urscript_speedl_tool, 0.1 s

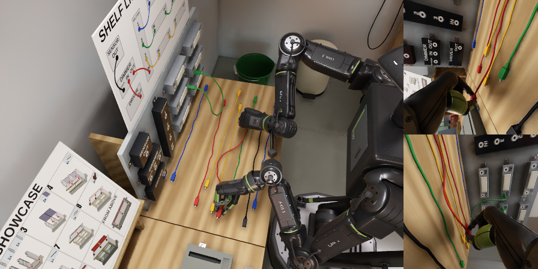R 128 1008 814, -4 70 72, -98 -17 11, 0, tips 11 38 124, 17 58 126, 7 45 63, -10 43 56, -22 42 51. L 14 1003 433, -33 76 -56, 89 6 -44, 0, tips 15 -37 124, 16 -58 125, 7 -45 62, -10 -43 56, -22 -42 51. Base. Camera 1066, -4 80 60, 100 5 0

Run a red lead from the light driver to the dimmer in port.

speedl(in_tool([0.103, 0.099, -0.107, -0.54, 0.14, -0.33]), a=5) # right
rq_move(255) # right
set_thumb([-0.006, -0.079, 0.049]) # right
set_index([-0.010, 0.080, 0.050]) # right
set_middle([0.000, 0.000, 0.000]) # right
set_ring([0.000, 0.000, 0.000]) # right
set_little([-0.004, 0.000, -0.011]) # right
speedl(in_tool([-0.076, -0.046, 0.021, 0.51, 0.13, 0.34]), a=5) # left
rq_move(255) # left
set_thumb([-0.010, 0.080, 0.050]) # left
set_index([-0.014, -0.072, 0.061]) # left
set_middle([0.000, 0.000, 0.000]) # left
set_ring([0.000, 0.000, 0.000]) # left
set_little([0.000, 0.000, 0.000]) # left
set_base([0.000, 0.000, 0.00])
